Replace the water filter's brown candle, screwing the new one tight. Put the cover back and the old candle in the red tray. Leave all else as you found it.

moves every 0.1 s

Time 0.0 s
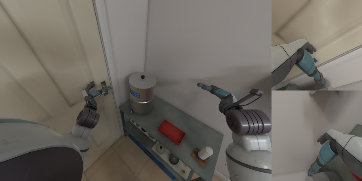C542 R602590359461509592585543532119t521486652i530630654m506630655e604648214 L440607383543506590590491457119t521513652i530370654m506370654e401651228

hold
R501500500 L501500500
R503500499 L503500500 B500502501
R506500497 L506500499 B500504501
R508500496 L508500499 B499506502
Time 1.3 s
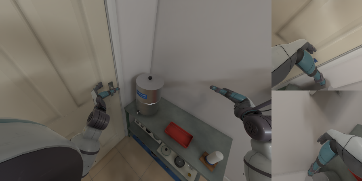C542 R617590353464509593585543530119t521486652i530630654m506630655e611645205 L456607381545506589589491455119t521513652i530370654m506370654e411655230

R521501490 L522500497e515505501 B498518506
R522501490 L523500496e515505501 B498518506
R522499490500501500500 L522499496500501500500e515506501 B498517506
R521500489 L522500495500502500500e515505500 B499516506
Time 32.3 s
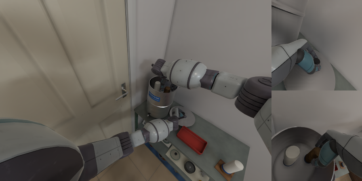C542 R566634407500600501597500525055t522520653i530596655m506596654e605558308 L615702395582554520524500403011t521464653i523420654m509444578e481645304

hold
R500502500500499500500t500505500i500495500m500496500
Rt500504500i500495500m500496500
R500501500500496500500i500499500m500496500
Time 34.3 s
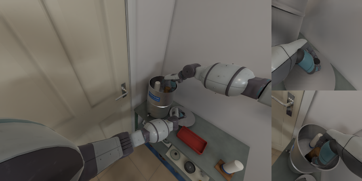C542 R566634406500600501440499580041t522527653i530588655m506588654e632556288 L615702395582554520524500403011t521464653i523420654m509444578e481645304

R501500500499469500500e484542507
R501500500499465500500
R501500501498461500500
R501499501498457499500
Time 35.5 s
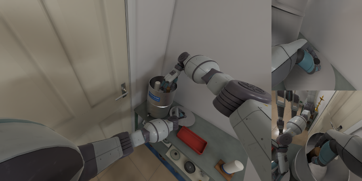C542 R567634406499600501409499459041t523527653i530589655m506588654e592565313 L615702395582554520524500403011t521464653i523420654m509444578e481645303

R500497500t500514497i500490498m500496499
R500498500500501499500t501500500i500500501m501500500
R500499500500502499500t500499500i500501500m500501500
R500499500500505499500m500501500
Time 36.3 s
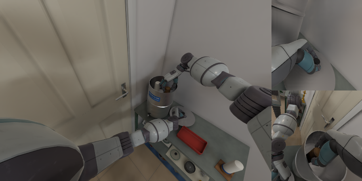C542 R567633406502600500401502487047t523523653i531591655m506591655e609567304 L616702395582554520524500403011t521464653i523420654m509444578e482645303

R499499499501548502500t499496500i499504500m500504500e557498460
R499498500501544502500t499499500
R499498500501541501500e536481473
R499500500502537501500t499501500
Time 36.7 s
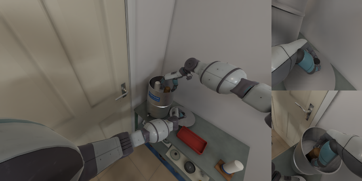C542 R566632406501600499417502555056t522519653i530596655m506596655e627564291 L615702395582554520523500403011t521464653i523420654m509444578e481645304

R499498500502533501500
R499500500501531501500
R499500501501531501500e509471496
R500499501501530500500
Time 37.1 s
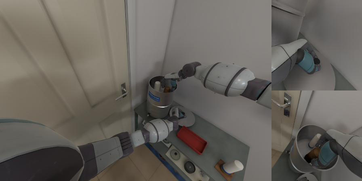C542 R566632406500600499449500586055t521520653i530596655m506596655e632555287 L615702395582554520523500403011t521464653i523420654m509444578e481645304

R500499500501529500500e501475502
R500500500500529500500
R500500501500531500500
R500500502501535500500
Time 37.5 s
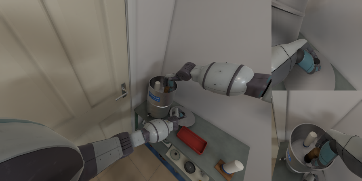C542 R566632406500600499488501599055t521520653i530596655m506596655e632549288 L615702395582554520524500403011t521464653i523420654m509444578e481645304

R499500502501539499500e486501513
R499500502500544499500
R499500503500551499500e469503527
R499502503500556499500
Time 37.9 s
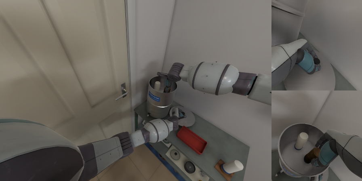C542 R566632407499600500547500588055t521520653i530596655m506596655e625550295 L615702395582554520524500403011t521464653i523420654m509444578e481645304

R500502502500557499500e454509535
R500503501499552499500
R500503501499543498500
R500504500499529498500
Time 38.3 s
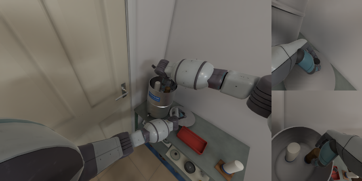C542 R566632407499600501591501543055t521520653i530596655m506596655e609555306 L615702395582554520524500403011t521464653i523420654m509444578e481645303

R500503499499514499500
hold
hold
hold
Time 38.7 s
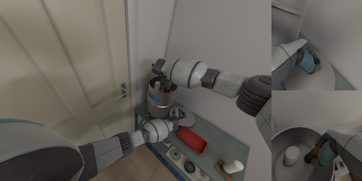C542 R566633407500600501597500525055t521520653i530596655m506595655e605557308 L615702395582554520524500403011t521464653i523420654m509444578e481645304

hold
Ri500498500m500499500
Rt500504500i500495500m500496500
R500502500t500505500i500494500m500495500
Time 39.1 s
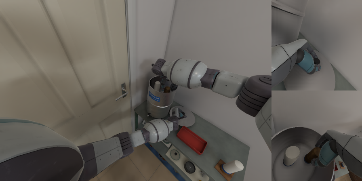C542 R566633407500600500597500525054t521520653i530595655m506595655e605557308 L615702395582554520524500403011t521464653i523420654m509444578e481645304

R500502501500499500500t500505500i500493500m500495500
R500502501t500504500i500493500m500495500e500497500
R500501500500498500500t500499500i500499499m500495500
R499501500500496500500t501510498i500492498m500497499
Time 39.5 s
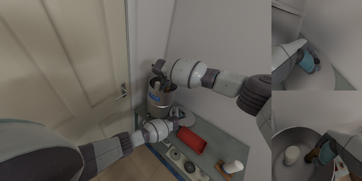C542 R566634407500600500596500526045t521524653i530589655m506589655e605556308 L615702395582554520524500403011t521464653i523420654m509444578e481645304

R499501500500487500500t502522495i500485496m500494497
R499500500500476500500t502531492i500479495m500491497
R500500500499461500500t502529493i500479495e535489479
R500500499499449501500i500478494m501490497e543486472
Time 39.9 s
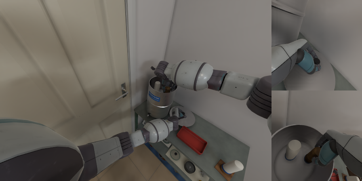C542 R566634407501600500583499555041t521527653i530588655m505589654e613554304 L615702395582554520523500403011t521464653i523420654m509444578e481645304

R500501498500443501500t503529492
R500501498500443501500e541492467
R500501498500449501500e531491474
R500501499500456501500e521486482
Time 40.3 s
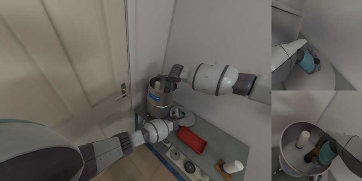C542 R565634407502600500530500595041t522527653i531588655m506588654e627549292 L615702395582554520523500403011t521464653i523420654m509444578e481645304

R500501499499461502500
R500501499499465502500
R501501499499469501500
R501501499500472501500e503504497
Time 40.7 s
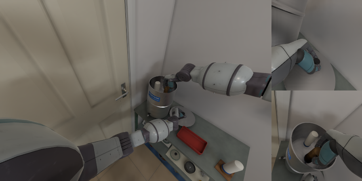C542 R566634406501600500472500596041t521527653i531588655m506589654e632547288 L615702395582554520523500403011t521464653i523420654m509444578e481645303

R500501499499472501500
R500501499499472501500
R500501499499471500500e496531501
R500500500499471500500e492541502
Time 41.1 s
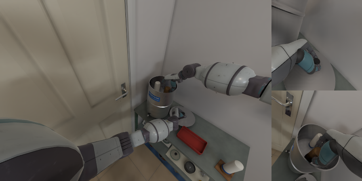C542 R566634406500600501438500578041t521527653i531588654m506589654e632554288 L615702395582554520523500403011t521464653i523420654m509444578e481645303

R500500500499470500500e486544505
R501500499499467500500
R501500499499462500500
R501499500499458499500
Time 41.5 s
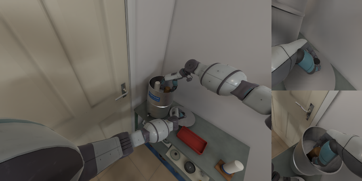C542 R566634406500600501409499542041t521527653i531588654m506589654e624568292 L615702395582554520524500403011t521464653i523420654m509444578e481645303

R501498500499454499500
R501498500499451499500e440491543
R501497500499454499500t504529492
R501496501499461498500
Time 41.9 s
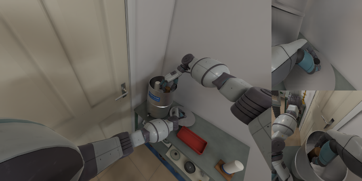C542 R567634406498600501402498479041t521527653i531588654m506588654e604567307 L615702395582554520524500403011t521464653i523420654m509444578e481645303

R500496500499476498500
hold
R501496499500498498500
hold
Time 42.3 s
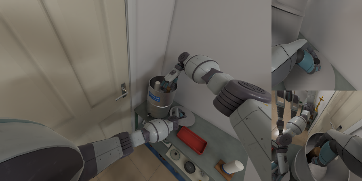C542 R566634406499600500409499459041t522526653i531588654m506588654e592565312 L615702395582554520524500403011t521464653i523420654m509444578e481645303

hold
R501497501t502517497i499488498m500495499
R501498501500501499500t500502500i500499500m500499500
R501498501500502499500t500499500i500501500m500501500
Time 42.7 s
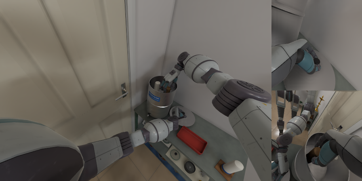C542 R566634406499600500409499459042t522525653i531589655m506588655e592565313 L615702395582554520524500403011t521464653i523420654m509444578e481645303

R501499501500505499500
R501498501500517499500t500500499m500501500
R500498500500531500500t500499500i500500499e554506472
R501497499501543500500t500496500i500504500m500504500
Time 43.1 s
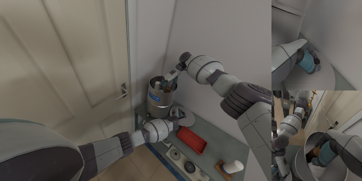C542 R567633406501600500402501479046t522523653i531590655m506590655e602566308 L616702395582553520524500403011t521464653i523420654m509444578e482645303

R501498498501549501500t500495500i499506500m500506500
R500498499502549502500i499506500e557497459
R498499499502545502500t500499500i499502500
R498498500502541501500e536481473
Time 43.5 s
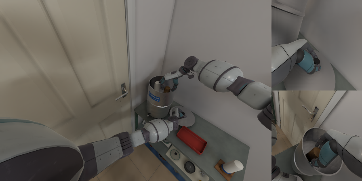C542 R566632407501600499407502536056t522519653i530596655m506595655e623564294 L615702395582554520523500403011t521464653i523420654m509444578e481645304

R498502499501537502500
R499501500501533502500e520478486
R499500500502531501500
R500499501501531500500e509479494
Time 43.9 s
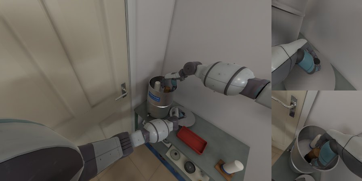C542 R566632406500600499436501577056t522520653i530596655m506596655e632556288 L615702395582554520523500403011t521464653i523420654m509444578e481645304

R499500500501531500500e505494495
R499500501501531500500
R500501500501531500500
R500500501501534500500
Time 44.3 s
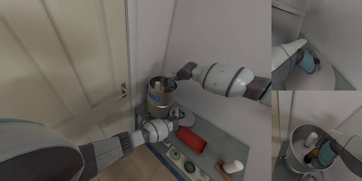C542 R566631407500600500474500597056t522520653i530596655m506596655e633554287 L615702395582554520524500403011t521464653i523420654m509444578e481645304

R500501501500537499500
R499501502500540499500e484503516
R499501502500546499500
R499501502500552499500e467506529
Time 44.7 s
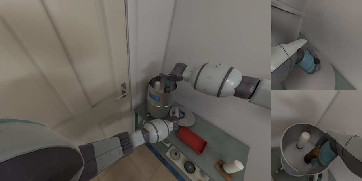C542 R566632407499600500535501594056t522520653i530596655m506596655e628555292 L615702395582554520524500403011t521464653i523420654m509444578e481645304

R499502502500556499500
R500502502500556498500e453509534
R500504501499550498500
R500503501499540498500
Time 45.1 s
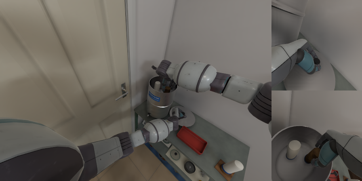C542 R566632407498600501589501545056t522520653i530596655m506596655e612559304 L616702395582554520524500403011t521464653i523420654m509444578e481645303

R500504499499524498500
R500502499499510498500
hold
R501501500
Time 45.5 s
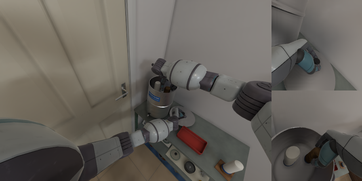C542 R566633407500600500597500525056t522520653i530596655m506596655e605562307 L615702395582554520524500403011t521464653i523420654m509444578e481645304

hold
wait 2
R500501500
hold
hold
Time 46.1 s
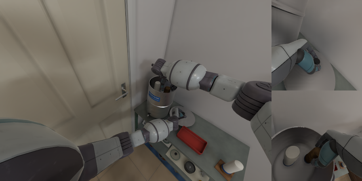C542 R566633407500600500597500525055t522520653i530596655m506596655e605562307 L615702395582554520524500403011t521464653i523420654m509444578e481645304

hold
R500501501t499502500i500498500m500498500
Rt499506500i500495500m500495500
R500502500500499500500i500495500m500495500
R500502500t500505500i500495500m500495500
R500502500500498500500t500504500i500499500m500495500
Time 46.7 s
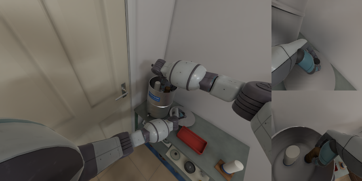C542 R566634407500600500597500526045t521525653i530591655m506590655e605562307 L615702395582554520524500403011t521464653i523420654m509444578e481645304

R500501500500496500500t500499500m500499500e504496499
R500501500500487500500t501510499i500492499m500497499e513493494
R500501500500476500500t502521496i500485497m500493498
R500501500500461501500t502529492i500480495m501490497
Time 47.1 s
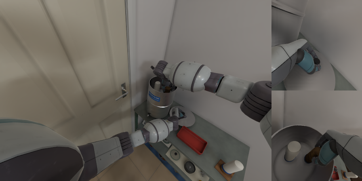C542 R566634407501600500588499548041t521527653i530590655m505589654e610560305 L616702395582554520523500403011t521464653i523420654m509444578e481645304

R500501500499449501500m501490497e544489471
R500501499499443501500t503529492i499479495m501488497
R500501499500443501500e541490467
R500501499500448502500e532489473
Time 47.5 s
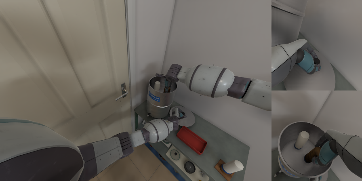C542 R565634407502600500530500595041t521527653i530589654m506588654e625556294 L615702395582554520523500403011t521464653i523420654m509444578e481645304

R501501499500455502500e522485481
R500501499499460502500
R501501500499464501500
R501501500499468501500
